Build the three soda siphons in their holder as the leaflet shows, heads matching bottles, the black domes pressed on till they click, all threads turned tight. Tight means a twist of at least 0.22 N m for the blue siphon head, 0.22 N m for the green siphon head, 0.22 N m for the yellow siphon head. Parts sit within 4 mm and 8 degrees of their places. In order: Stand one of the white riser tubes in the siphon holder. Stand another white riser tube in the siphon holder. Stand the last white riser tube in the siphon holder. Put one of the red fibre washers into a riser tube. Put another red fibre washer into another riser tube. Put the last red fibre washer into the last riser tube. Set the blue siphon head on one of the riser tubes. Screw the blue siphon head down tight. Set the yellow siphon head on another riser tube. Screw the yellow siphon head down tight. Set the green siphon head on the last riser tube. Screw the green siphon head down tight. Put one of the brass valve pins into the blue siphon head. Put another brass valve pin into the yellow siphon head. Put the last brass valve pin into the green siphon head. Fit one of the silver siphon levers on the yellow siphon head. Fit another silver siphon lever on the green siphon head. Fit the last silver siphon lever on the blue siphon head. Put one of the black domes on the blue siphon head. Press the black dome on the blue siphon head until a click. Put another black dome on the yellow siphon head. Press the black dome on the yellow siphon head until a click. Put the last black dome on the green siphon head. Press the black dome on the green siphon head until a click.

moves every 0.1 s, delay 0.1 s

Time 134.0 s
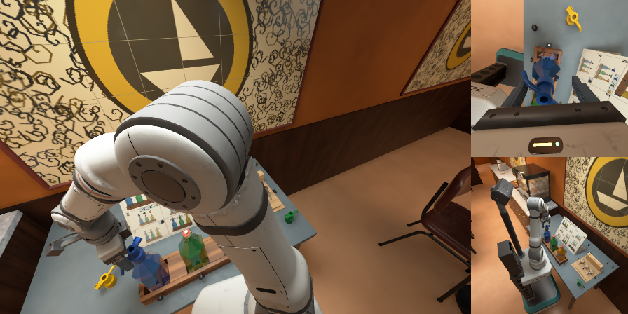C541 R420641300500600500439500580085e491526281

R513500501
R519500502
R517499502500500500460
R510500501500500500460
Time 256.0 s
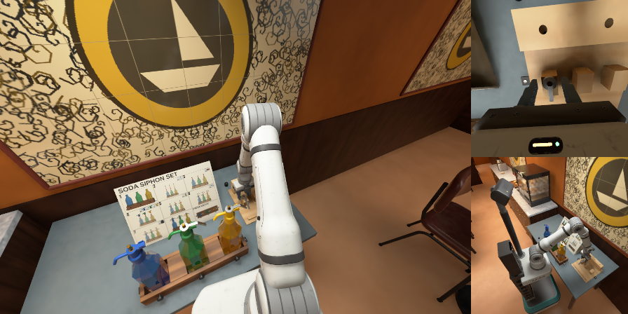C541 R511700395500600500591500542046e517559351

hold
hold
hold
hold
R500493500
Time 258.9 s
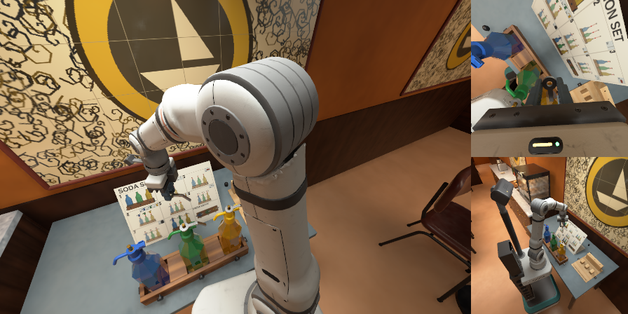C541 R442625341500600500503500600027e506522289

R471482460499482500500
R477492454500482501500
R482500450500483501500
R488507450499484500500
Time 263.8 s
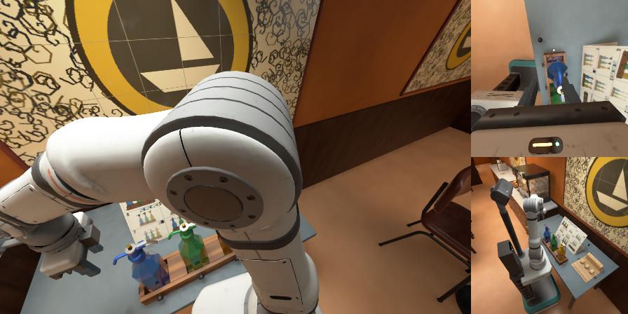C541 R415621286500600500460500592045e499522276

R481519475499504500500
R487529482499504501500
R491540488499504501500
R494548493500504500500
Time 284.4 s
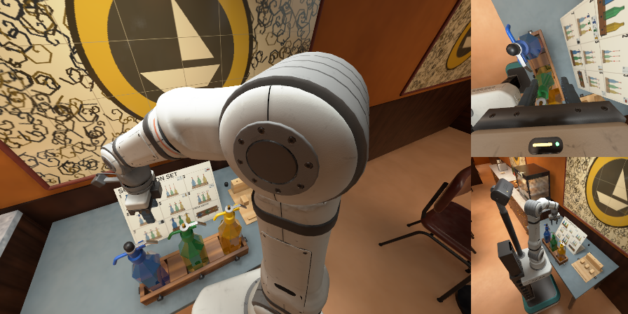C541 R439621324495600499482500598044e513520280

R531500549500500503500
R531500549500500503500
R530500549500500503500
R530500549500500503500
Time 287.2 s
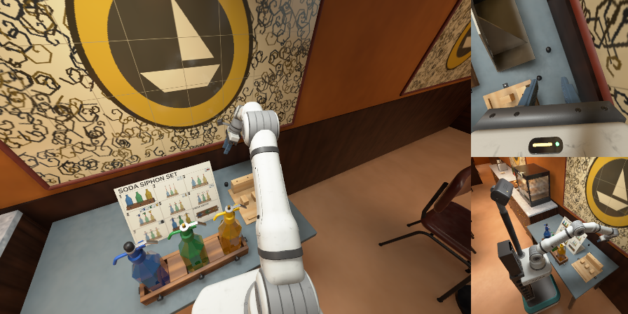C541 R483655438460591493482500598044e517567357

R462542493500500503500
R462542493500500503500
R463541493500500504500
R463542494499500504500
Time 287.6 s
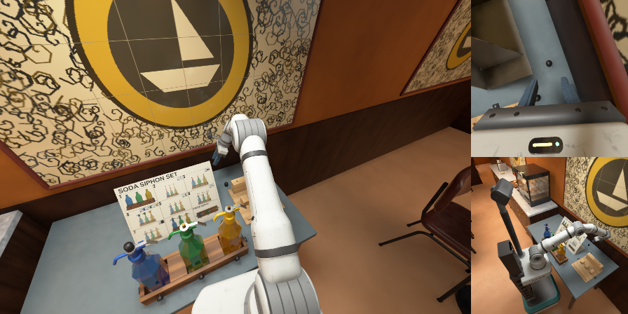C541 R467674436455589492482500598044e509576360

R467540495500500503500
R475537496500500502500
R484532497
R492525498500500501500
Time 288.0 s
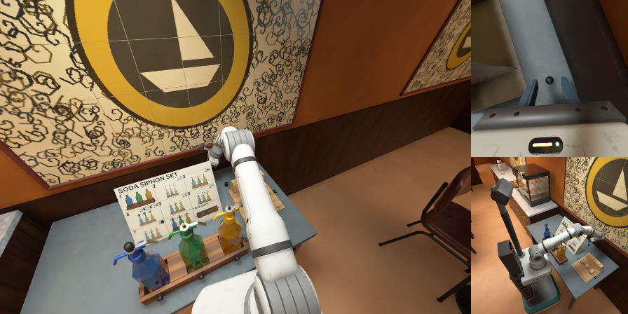C541 R453691433452587491482500598044e502588364

R497517499
R500509500
hold
hold
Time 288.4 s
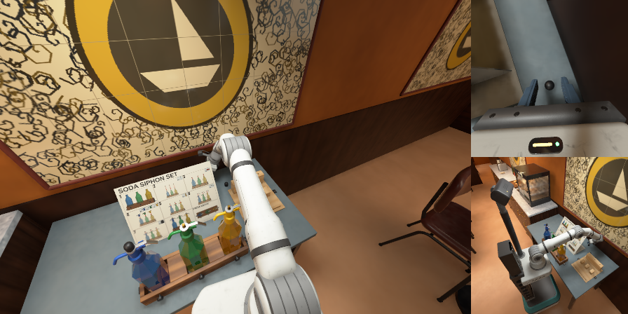C541 R451699433451587491482500598044e501594365

hold
hold
R500504500
R500509499
R500515499
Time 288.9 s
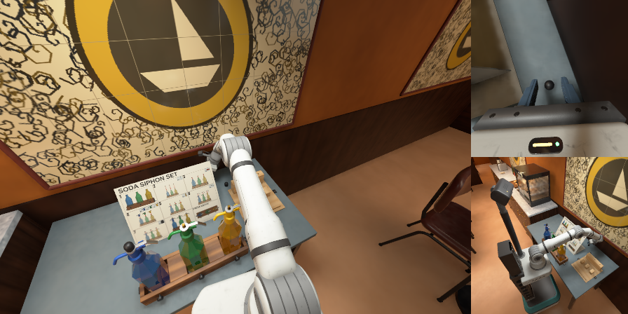C541 R451699433451587491482500598044e501594365

R500519499
R501520498
R501516499
R500509499
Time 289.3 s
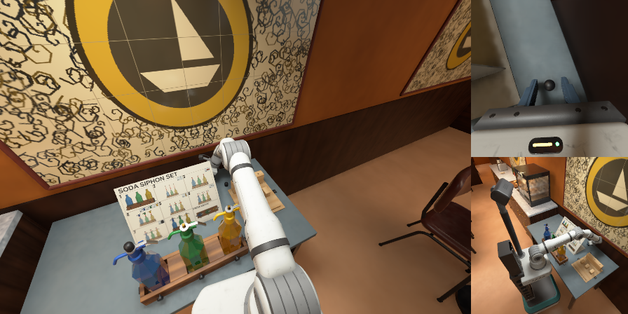C541 R451707432451587491482500598044e500600366

R500502500
hold
R500499500500500500470
R500500500
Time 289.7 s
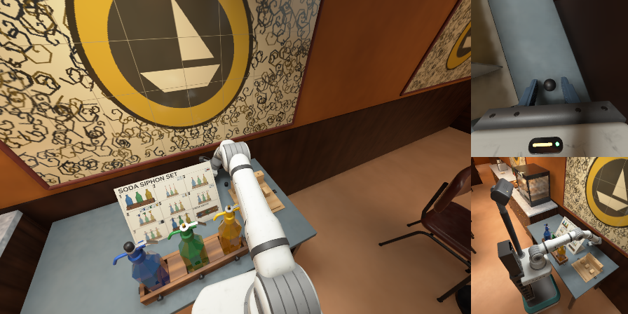C541 R451709432451587491482500598044e500601367

hold
hold
hold
hold
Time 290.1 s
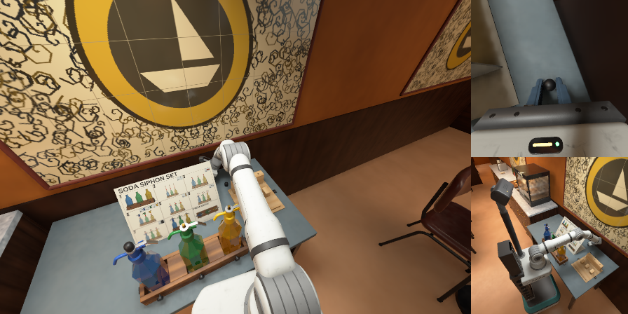C541 R451709432451587491482500598023e500601367

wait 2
R500493500
R501484499500500500490
R503472498
R507463496
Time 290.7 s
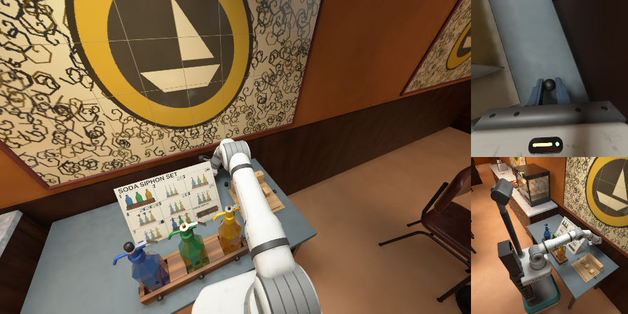C541 R451706432451587491482500598022e501599366

R515457492
R523455487
R528454485
R529454485
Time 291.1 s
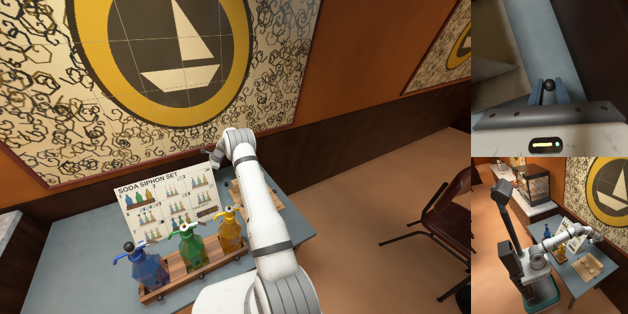C541 R457690429451587492482500598022e505582362

R529454485
R528454484
R528454484
R528454484
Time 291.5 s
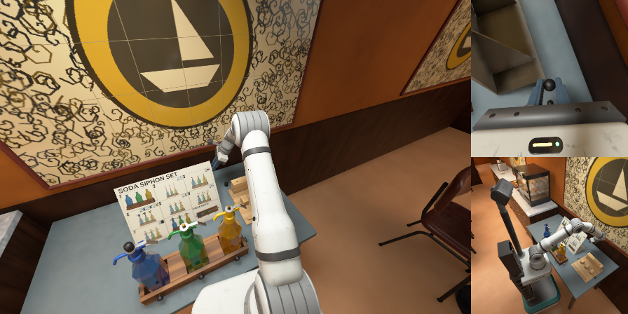C541 R469670423451587492482500598022e512564354

R529454485
R528454485
R528454482
R527455479
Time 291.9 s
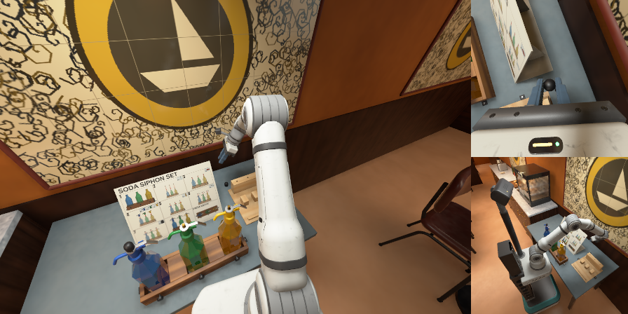C541 R481651417451587491482500598022e519549343

R525457474
R523460469
R519465463
R516469458
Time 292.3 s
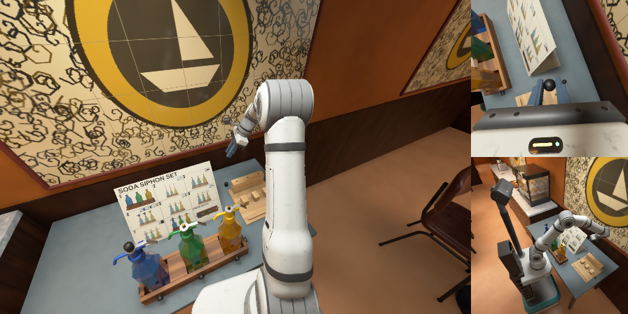C541 R492632406451587491482500598022e525537329

R511475452
R507481448
R503487446
R500492445
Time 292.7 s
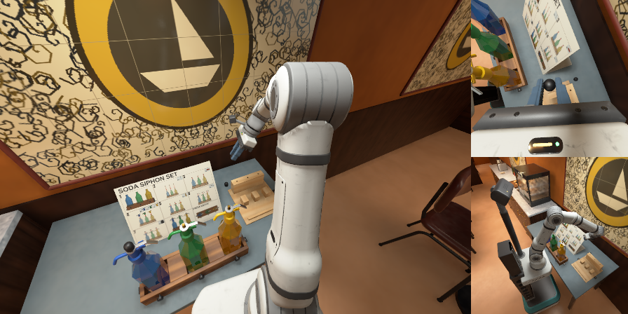C541 R497622386451587492482499598022e527526310

R497496444
R495499444
R495500445
R495500445
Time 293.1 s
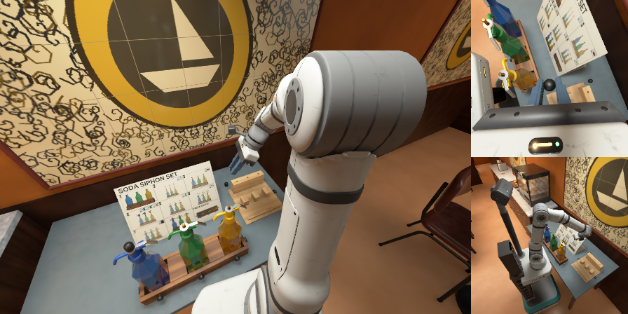C541 R496619363451587492482500598022e527520288

R495500449
R495500454
R496504464
R497508473
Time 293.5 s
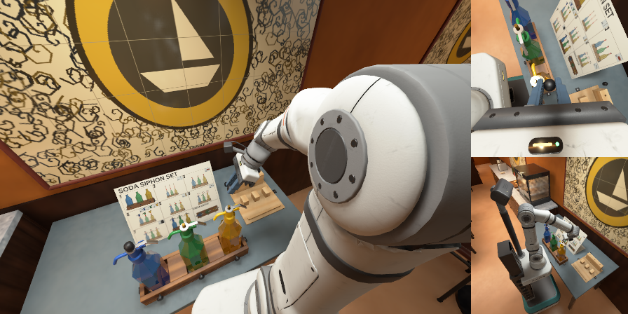C541 R494619341451587492482499598022e527518268

R499512484
R500514493
R500511498
hold
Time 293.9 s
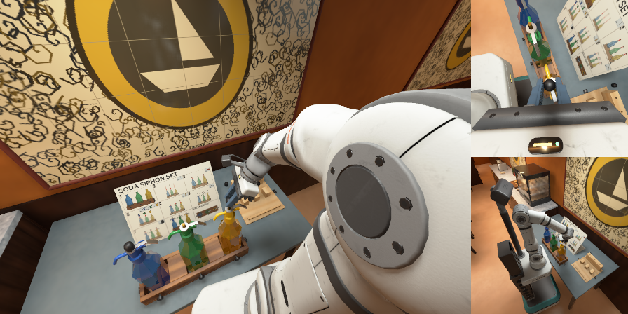C541 R494624333451587491482500598022e528519263

R500501500
R500500500
hold
hold
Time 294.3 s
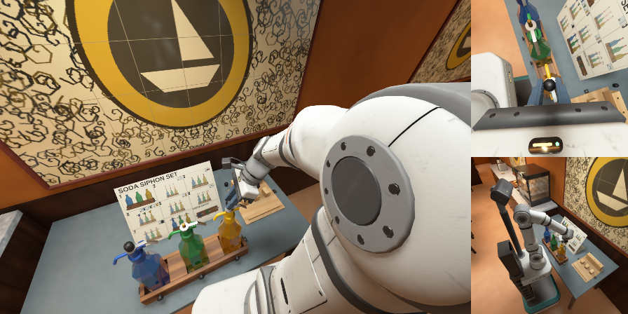C541 R494625333451587491482500598022e528519264

hold
R499500500
R498502501
R498504501
R500505501
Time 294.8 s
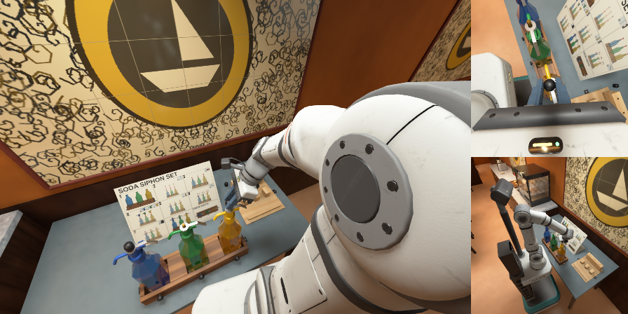C541 R493626333451587491482500598022e528519264

R501505500
R500505499
R500505500
R500505500
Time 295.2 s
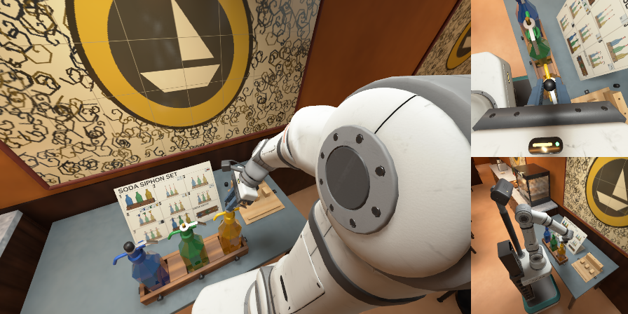C541 R493628333451587491482500598022e527519266

R500505500
R500505500
R500505500
R500504500
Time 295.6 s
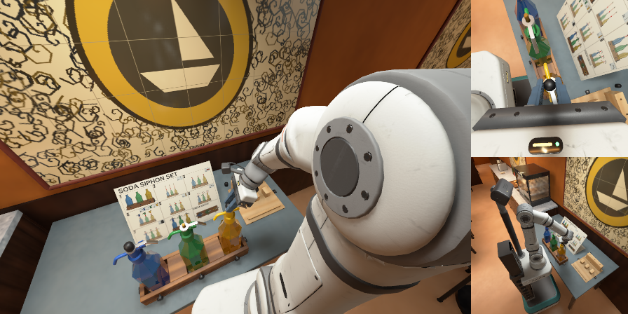C541 R493630333451587491482500598022e527518268

R500503500
R500500500
hold
hold
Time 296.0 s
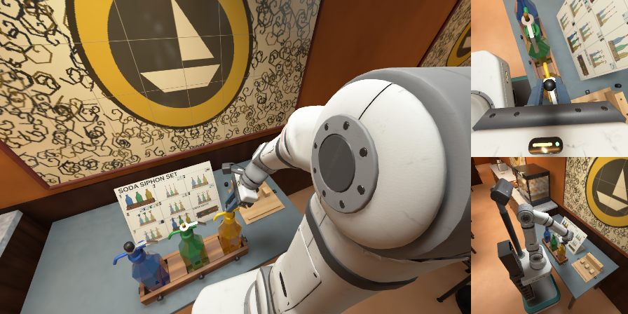C541 R493631333451587491482500598022e527518269

hold
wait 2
R499500500500500500514
hold
hold
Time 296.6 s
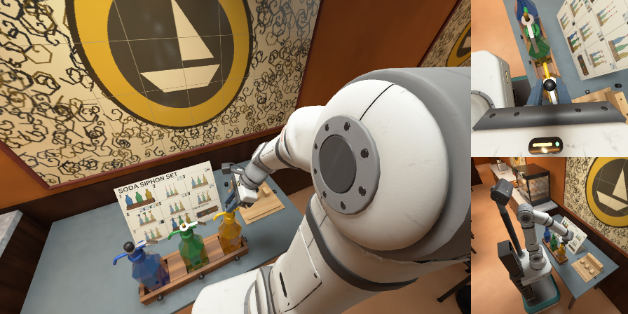C541 R493631333451587491482500598028e527518269

hold
R501496500
R500490500
R500487499
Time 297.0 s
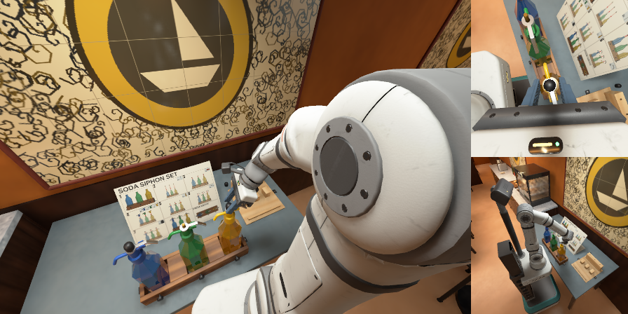C541 R493630333451587491482500598036e527518268

R499488499501500498500
R499491500501500495500
R500495500501501492500
R501499500502500488500
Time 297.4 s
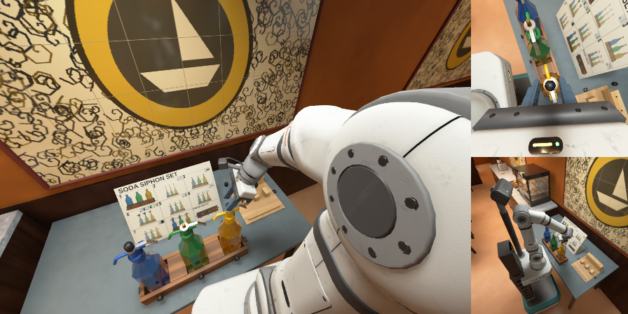C541 R493625333455589492482500598036e528519263

R502501500503500485500
R502501501503500483500
R502500501503500482500
R501500501503500483500
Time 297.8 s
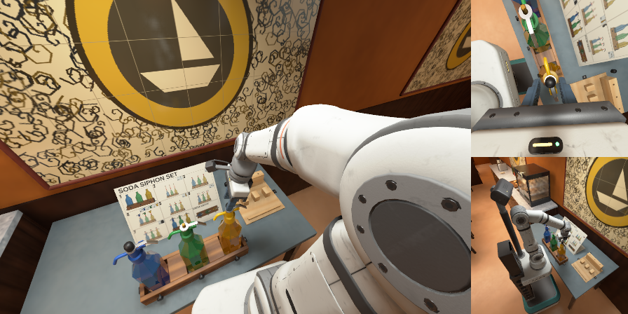C541 R494625333476597496482500598036e530519260

R501500501503501486500
R501500500502501488500
R501500500501500491500
R500500500501500494500
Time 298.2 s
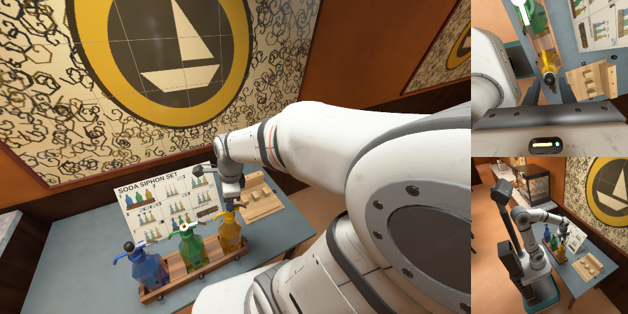C541 R494625333496600499483500598036e532519262

hold
hold
hold
R500500500500500500464
hold
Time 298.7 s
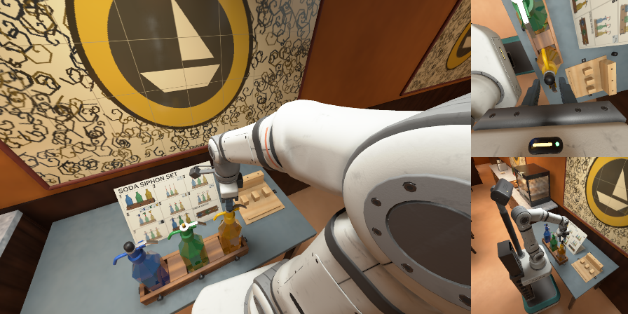C541 R494625334500600500483500598036e532519263

hold
hold
hold
hold
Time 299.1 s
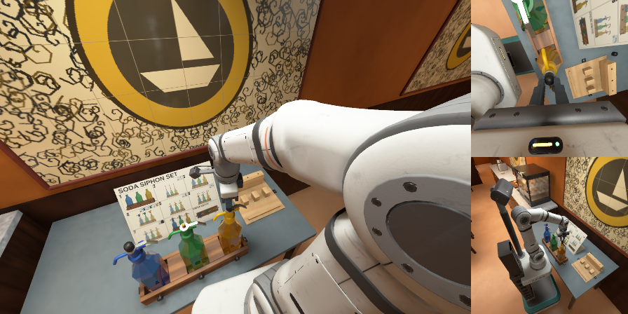C541 R494625334500600500483500598013e532519263

hold
hold
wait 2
R500501500
R501502500
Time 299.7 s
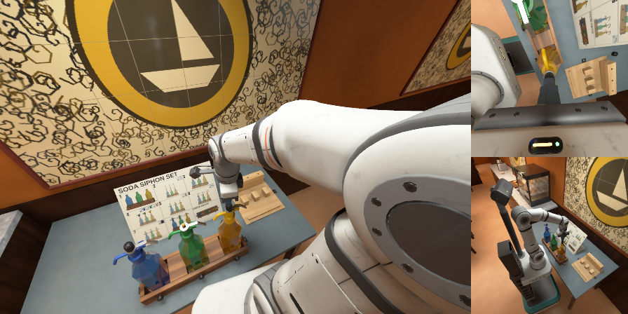C541 R494625334500600500483500598000e532519263

R501504501
R500504501
R499505500
R500505500
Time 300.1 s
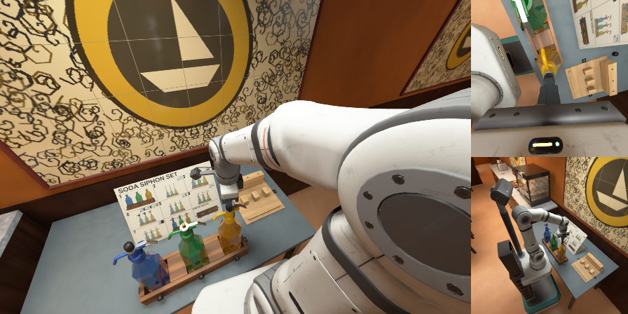C541 R495627334500600500483500598000e531519263

R500500500
hold
R500500500
hold
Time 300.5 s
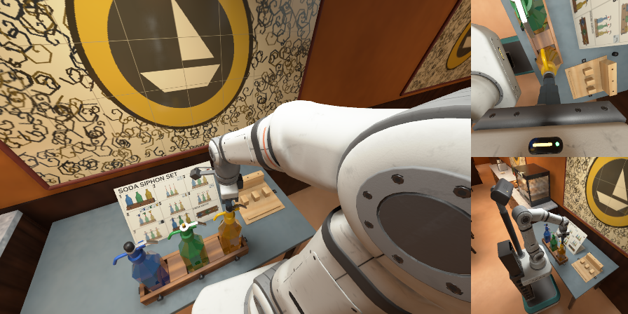C541 R495627334500600500483500598000e531519264

hold
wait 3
R500502500
R500505500
R500508500
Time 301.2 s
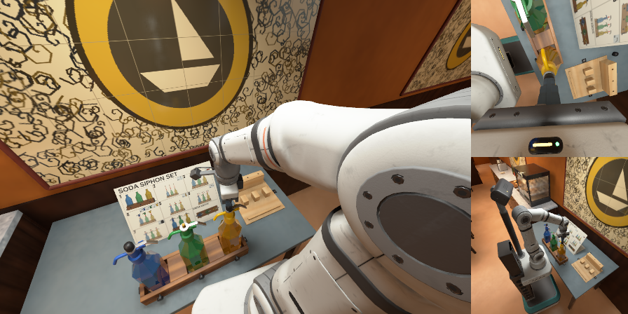C541 R495627334500600500483500598000e531519264

R500510500
R500512500
R500513500
R500514500
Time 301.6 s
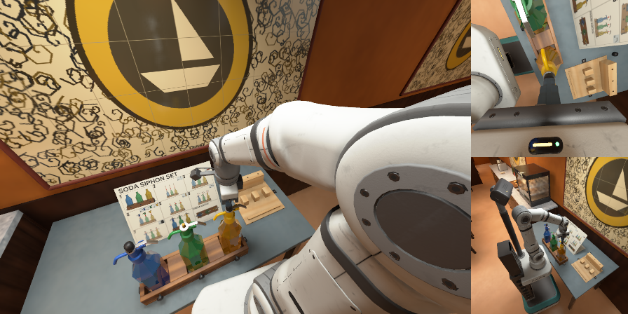C541 R494627334500600501483499598000e531519264

hold
R500515500
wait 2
R500510500
R500506500
R500502500
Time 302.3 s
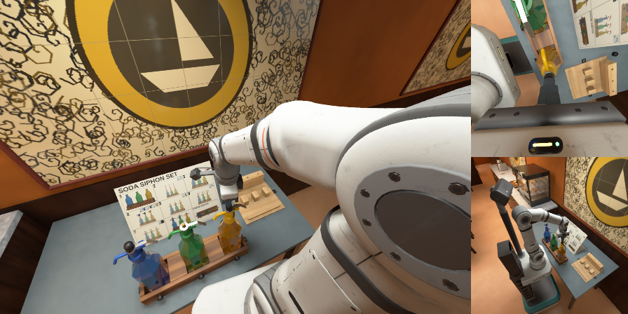C541 R494627334500600500483500598000e531519264

R500499500500500500535
R500498500
hold
hold
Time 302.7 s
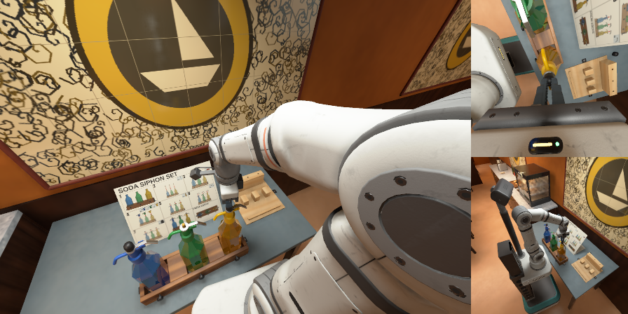C541 R495627334500600500483500598012e531519263

R500500500
hold
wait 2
R500501500
R500504500
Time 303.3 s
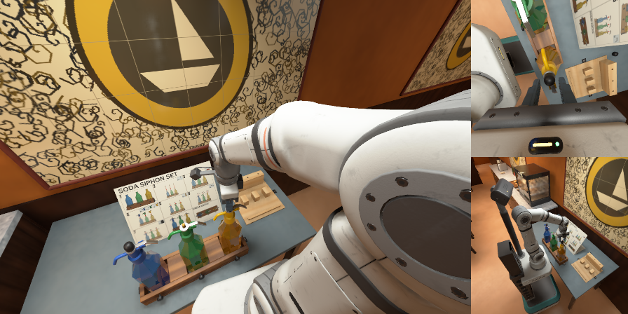C541 R495627334500600500483500598035e531519263

R500508500
R500511500
R500512500
R500509500
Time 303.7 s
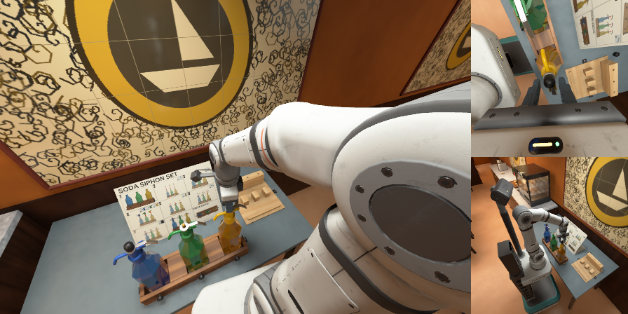C541 R495629334500600500483500598035e530519265

hold
hold
R501499500500500500479
hold
